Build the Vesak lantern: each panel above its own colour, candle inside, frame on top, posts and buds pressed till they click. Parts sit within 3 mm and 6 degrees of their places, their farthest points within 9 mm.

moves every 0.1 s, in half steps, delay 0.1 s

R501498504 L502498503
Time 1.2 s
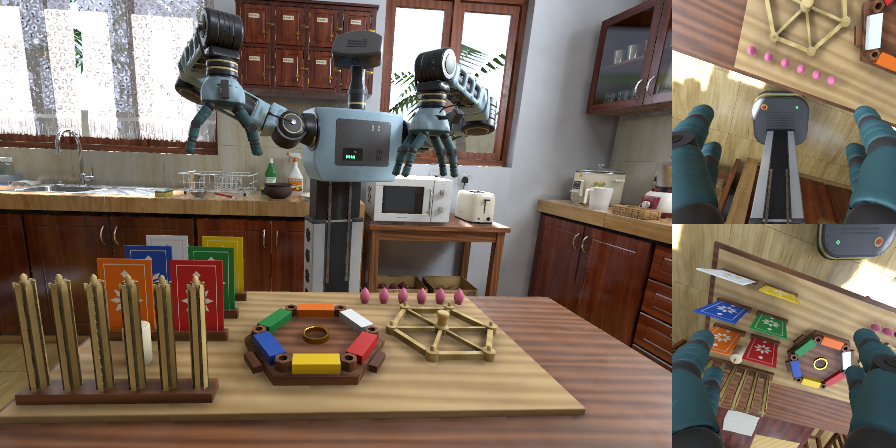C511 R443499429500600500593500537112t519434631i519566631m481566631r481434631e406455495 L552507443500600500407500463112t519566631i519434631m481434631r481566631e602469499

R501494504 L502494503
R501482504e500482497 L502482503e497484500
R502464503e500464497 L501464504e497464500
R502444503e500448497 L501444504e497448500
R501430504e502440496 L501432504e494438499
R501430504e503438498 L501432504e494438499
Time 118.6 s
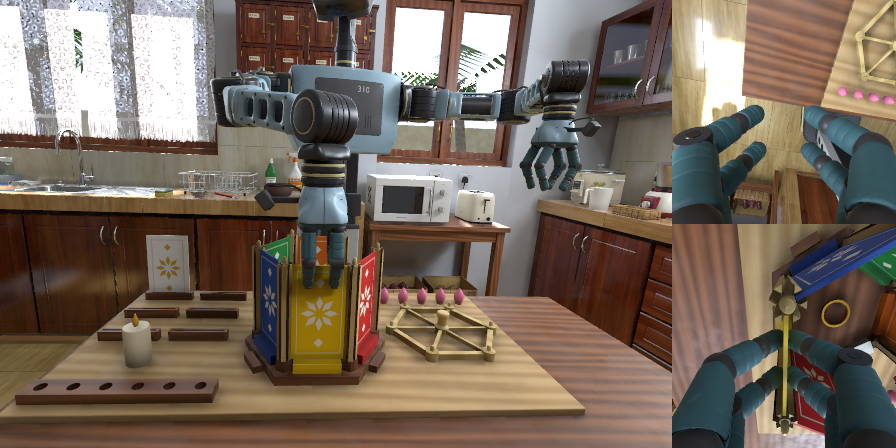C511 R496544365501600500492500600000t519494630i519508630m481507631r481494630e451476426 L618511435500600500402500478032t519524631i519476631m481476631r481524631e632461510

R497500502t500497500i500503500m500503500r500497500
R497488502t500495500i500505500m500505500r500495500
R497468502t500490500i500509500m500509500r500491500
R497436502
R493414508i500504501m500505500
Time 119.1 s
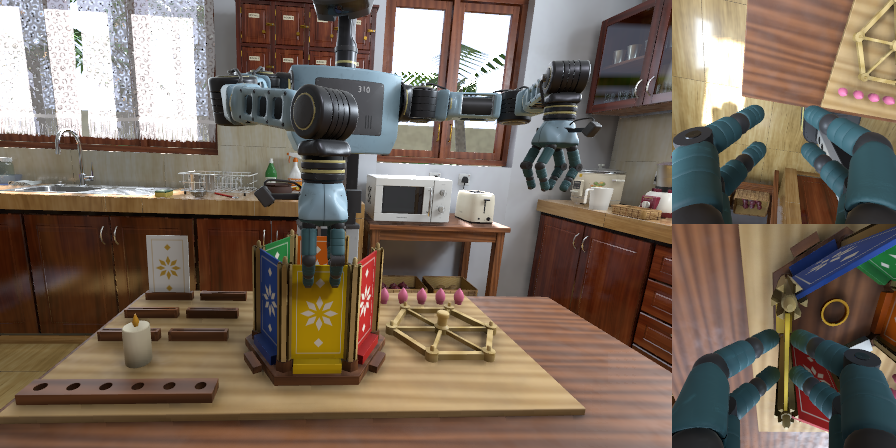C511 R496543365501600500492500600008t519489630i519513630m481512631r481488631e450476426 L618512435500600500402500478032t519524631i519476631m481476631r481524631e632461511

R466414522
R436430541
R406456561
R387478572500500500500
R378492581500502500500t500500501
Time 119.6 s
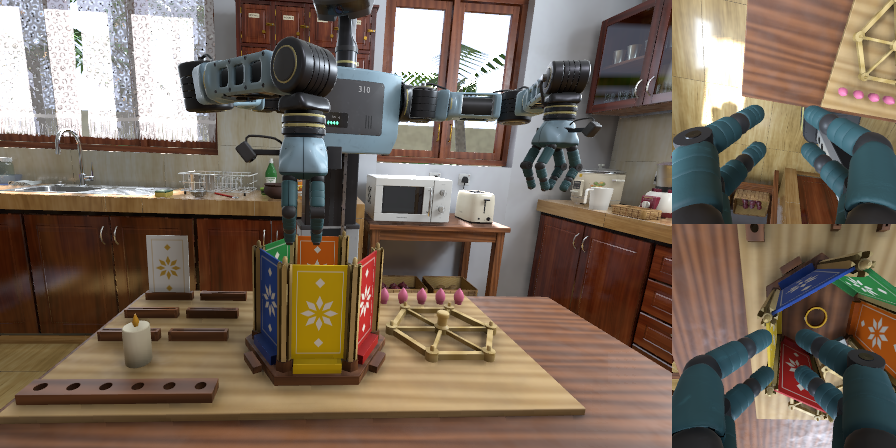C511 R487528371502600499492501600018t519483630i519517631m481517631r481483631e435470426 L618511435500600500402500478032t519524631i519476631m481476631r481524631e632461511

R375498583
R376498585
R378500584501502502500
R377500582
R377500582
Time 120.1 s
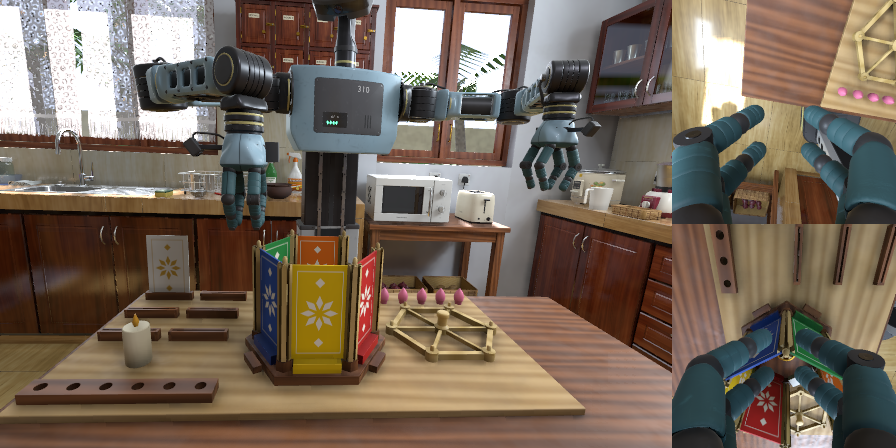C511 R462527387502600498494502600018t519483631i519517631m481517631r481483631e408470439 L618511435500600500402500478032t519524631i519476631m481476631r481524631e632461511

R375500583501500502500
R375500583500502503500
R375500583
R378500584
R379504585
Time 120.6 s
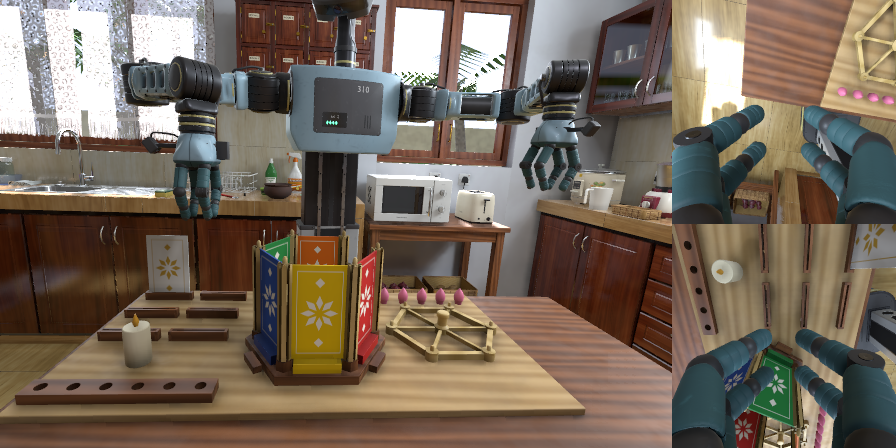C511 R438527402501600497495503600018t519483631i519517631m481517631r481483631e389465460 L618511435500600500402500478032t519524631i519476631m481476631r481524631e632461511

R384510589500502500500
R396524595e472464624
R411540602
R427556603501500502500
R442570597
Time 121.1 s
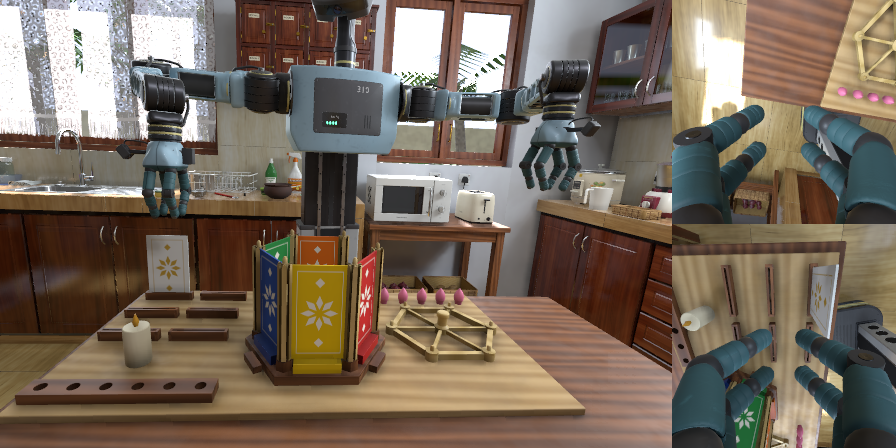C511 R416532420501600496495504600018t519483631i519517631m481517631r481483631e381457485 L618511435500600500402500478032t519524631i519476631m481476631r481524631e632461510

R462582570
R479588543
R491580519
R496562508
R499538506
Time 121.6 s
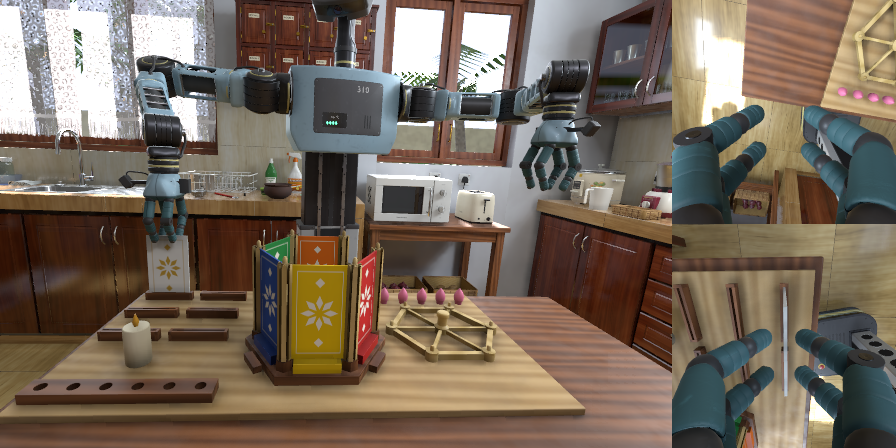C511 R410548431500600497495503600018t519483631i519517631m481517631r481483631e380454493 L618511435500600500402500478032t519524631i519476631m481476631r481524631e632461510

R499518506
hold
hold
hold
hold
hold
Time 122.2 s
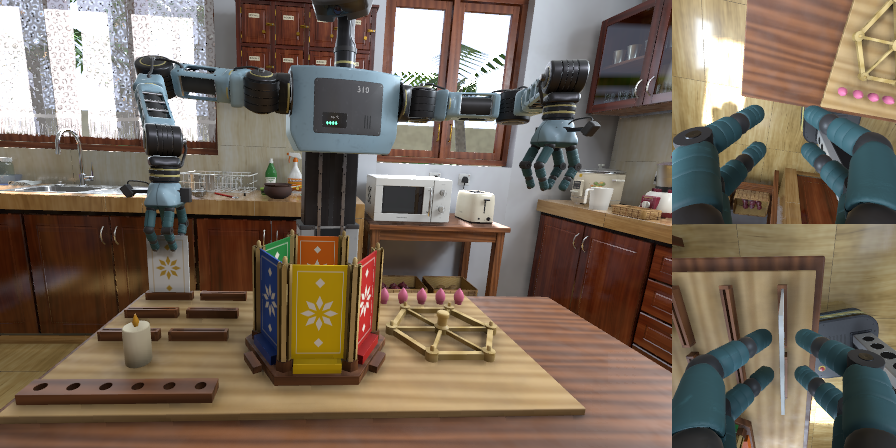C511 R410551432500600497495503600018t519483631i519517631m481517631r481483631e380455491 L618511435500600500402500478032t519524631i519476631m481476631r481524631e632461510

R500498500t500506500i500495500m500495500r500504500
hold
R500500500t500506500i500495500m500495500
Rt500506500i500495500m500495500r500504501
Rt500506500i500495500m500495500r500504501
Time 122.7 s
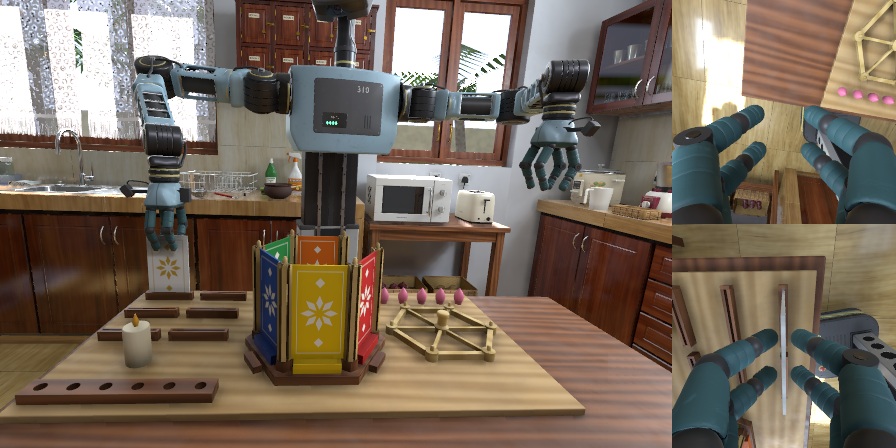C511 R410551431500600497495503600010t519488631i519514631m481514631r481486631e380455490 L618511435500600500402500478032t519524631i519476631m481476631r481524631e632461510

Rt500506500i500495500m500495500r500505500
Ri500495500m500495500r500506500
R500496503t500501500i500499500m500499500r500506500
R500482503t500505498i500495498m500496498r500503498
R500464503t500510495i500488494m500489494r500509495
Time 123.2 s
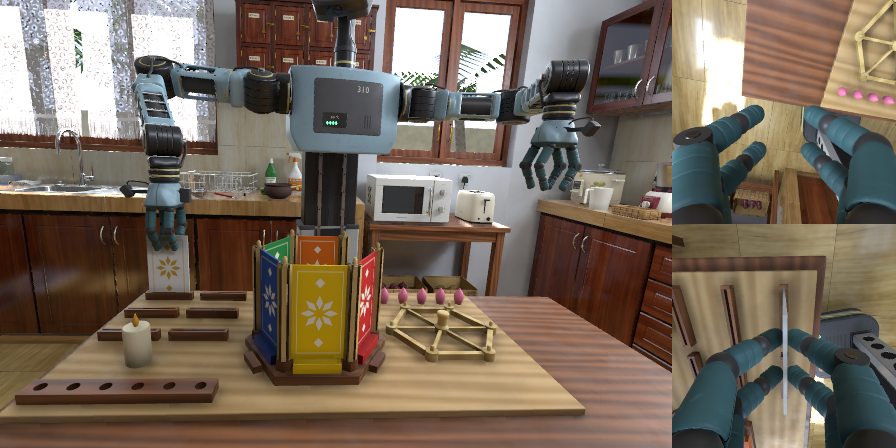C511 R410551431500600497495503600000t519493632i519509632m481509632r481492632e380455490 L618511435500600500402500478032t519524631i519476631m481476631r481524631e632461510

R501444502t500514493i500481490m500481490r500515491e499490533
R502428499500502500500t500514492i500479489m500480490r500517491e500490534
R505408484500510500500i500480489m500482491e500498524
R508390467500520500500
R514380451502528499500
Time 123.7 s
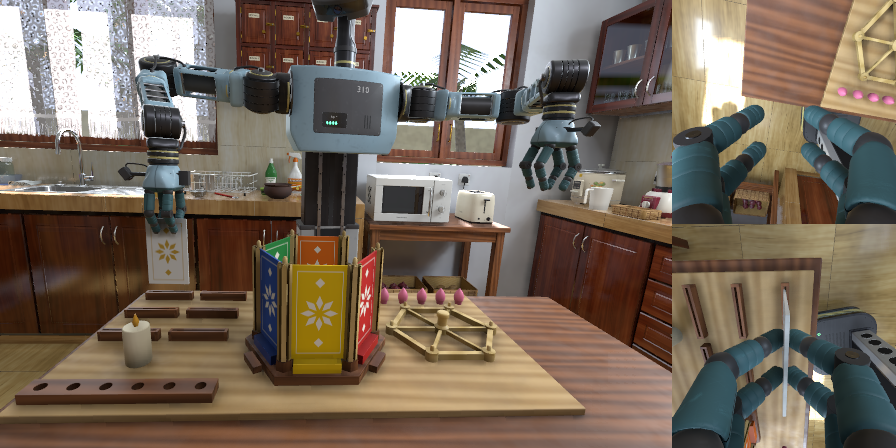C511 R410542431500600497496503600000t519495631i519508631m481507630r481494630e381453495 L618511435500600500402500478032t519524631i519476631m481476631r481524631e632461510

R515374442502532499500
R517372438502532499500
R520372439502534499500
R535378440502536499500
R555390443502536499500
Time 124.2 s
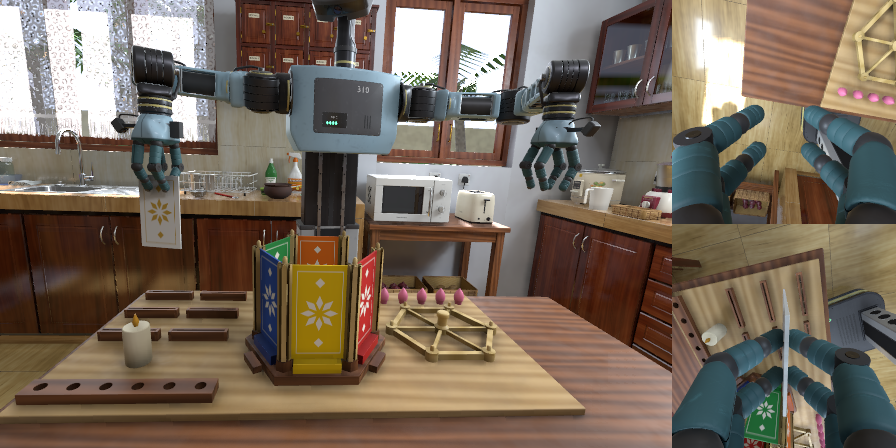C511 R413516419500600497517503598000t519495631i519508631m481507631r481494630e380455490 L618511435500600500402500478032t519524631i519476631m481476631r481524631e632461510

R585418450500536500500
R612448460500534500500
R632474471500532500500
R640490478499530498500
R642496481500530497500e552520388
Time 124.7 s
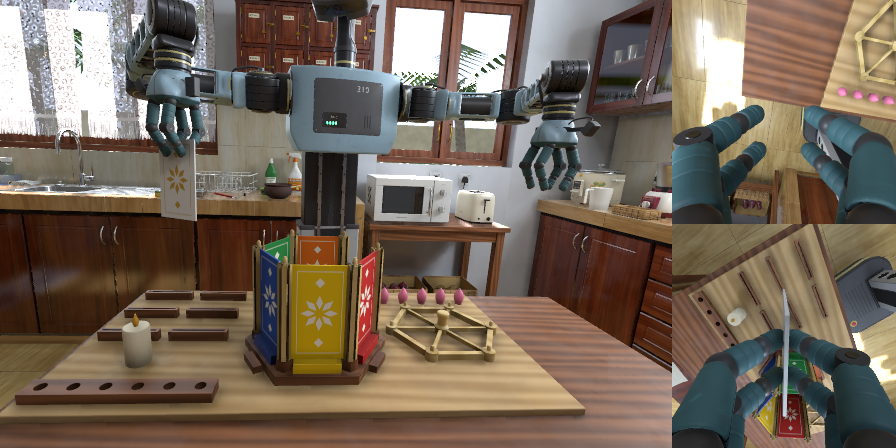C511 R430500410499600498540502592000t519495631i519508631m481507631r481494630e384459470 L618511435500600500402500478032t519524631i519476631m481476631r481524631e632461510

R641498484500528497500e562514388
R643498482500528497500e575512389
R641500484500528500500 Le502500499
R643498482500528500500e596514398
R643500482499528498500e605512406
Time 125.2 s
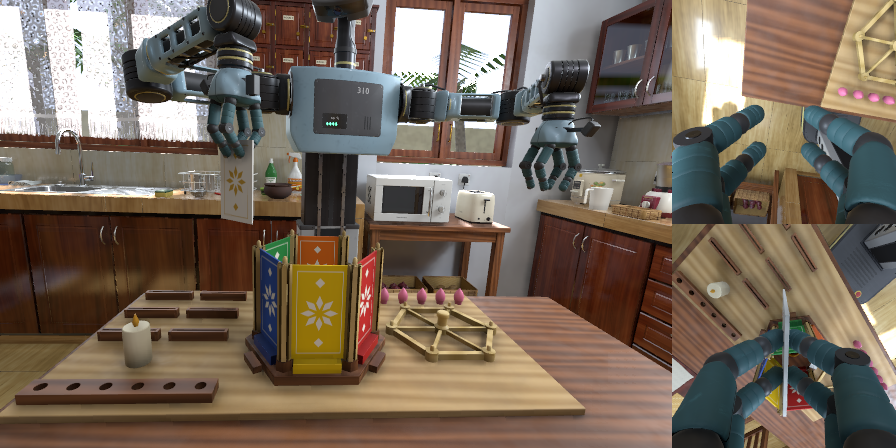C511 R458500406499600499558501582000t519495631i519508631m481507631r481494630e397462448 L618511435500600500402500478032t519524631i519476631m481476631r481524631e632462510

R643502485500528497500e608508417
R643500485500530497500e610492427
R641500484500530497500e616480435
R640498482499528498500
R637498482499528498500
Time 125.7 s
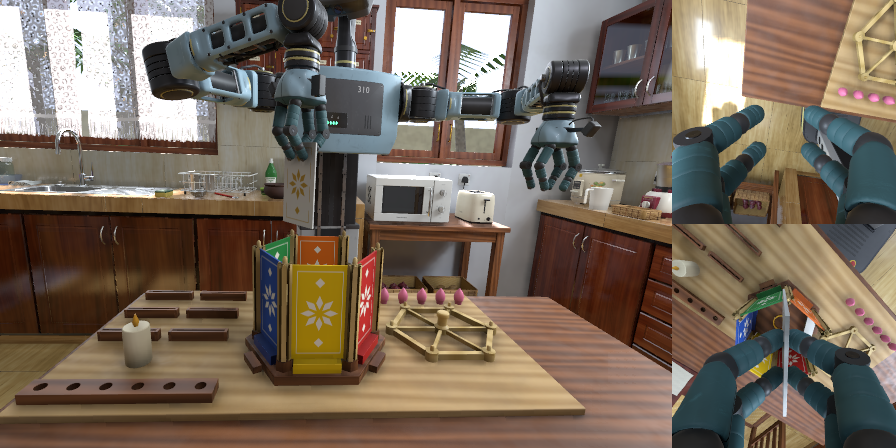C511 R487500402499600500573501568000t519495631i519508631m481507631r481494630e419462431 L618511435500600500402500478032t519524631i519476631m481476631r481524631e632461511

R630502485499526498500
R602512487499522498500
R569524492
R534522495498508497500
hold
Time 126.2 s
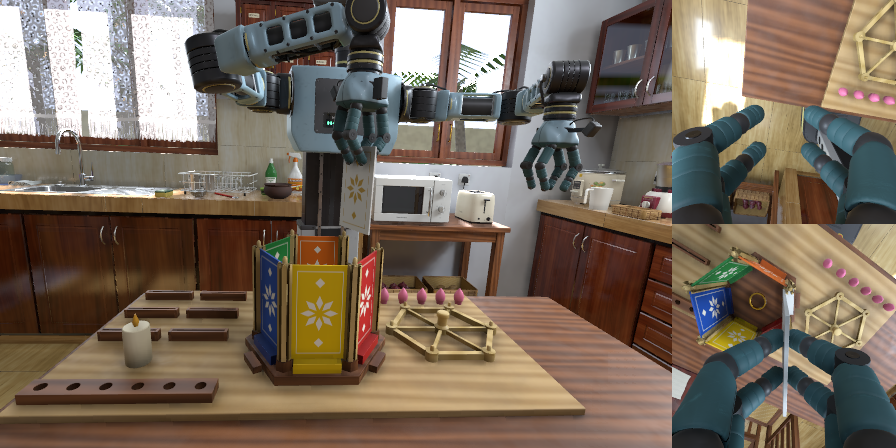C511 R511501399498600500583501556000t519495631i519508631m481507631r481494630e441460425 L618512435500600500402500478032t519524631i519476631m481476631r481524631e632461511

Rt499513494i500480489
hold
hold
hold
hold
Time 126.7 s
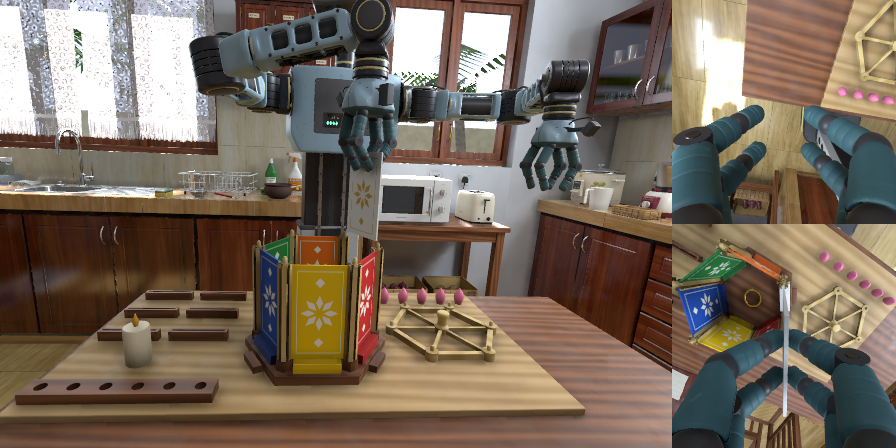C511 R513503398500600500584500554000t519495631i519508631m481507631r481494630e442461425 L618511435500600500402500478032t519524631i519476631m481476631r481524631e632461511

hold
R494500502
hold
hold
hold
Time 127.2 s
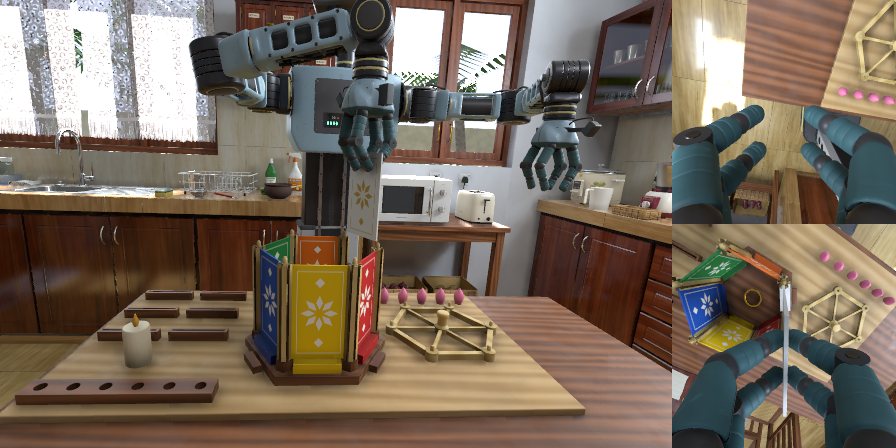C511 R513503398500600499584500554000t518495631i519508631m481507631r481494630e442461425 L618511435500600500402500478032t519524631i519476631m481476631r481524631e632461511

R497498502
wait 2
R495504504503496500500
R495512504504494499500
R495520504
R495526504
R497532502
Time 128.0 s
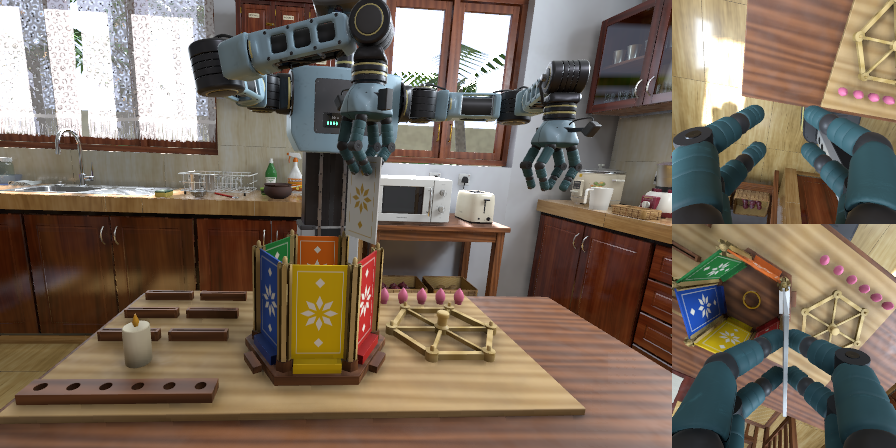C511 R513505399500600501583499556000t518495631i519508631m481507631r481494630e442462425 L618511435500600500402500478032t519524631i519476631m481476631r481524631e632461511

R497540502
R497560502
R497580502
R497598502
R497608502
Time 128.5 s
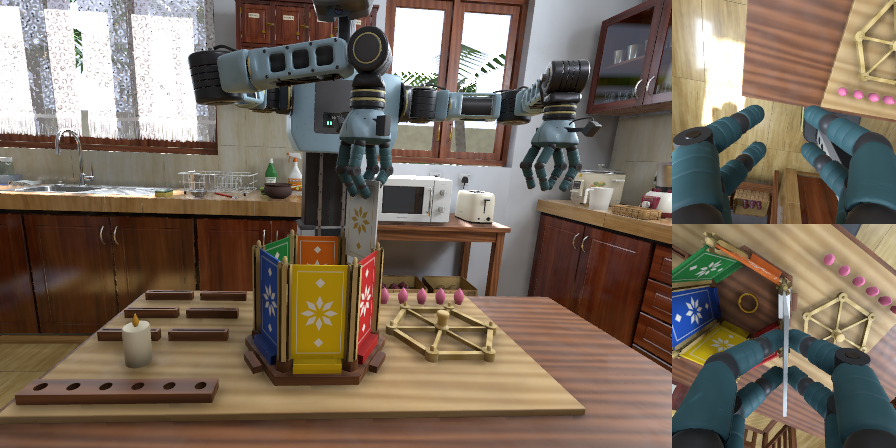C511 R513517399500600502583499556000t518495631i519508631m481507631r481494630e441467425 L618511435500600500402500478032t519524631i519476631m481476631r481524631e632461511

R497610502
R497606502
R497588502
R497568502
R497550502
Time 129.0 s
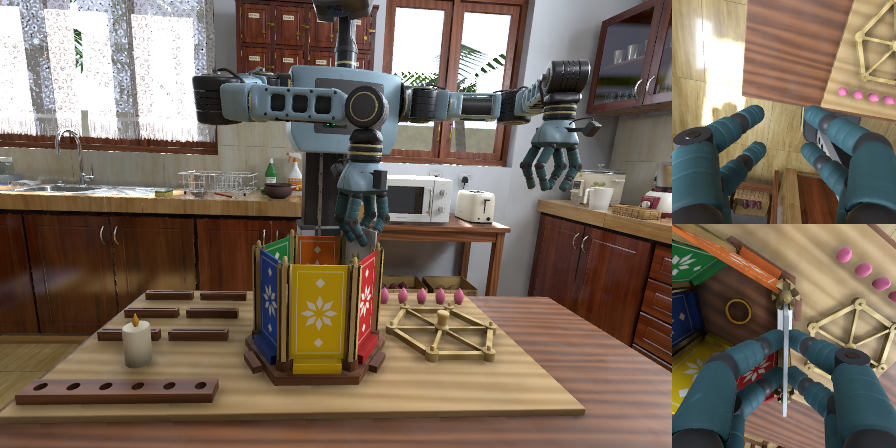C511 R512536399500600502583499556000t518495631i519508631m481507631r481494630e441476426 L618511435500600500402500478032t519524631i519476631m481476631r481524631e632461511

R497538502
R497524502
Rt501513494i499479488r499516492
hold
hold
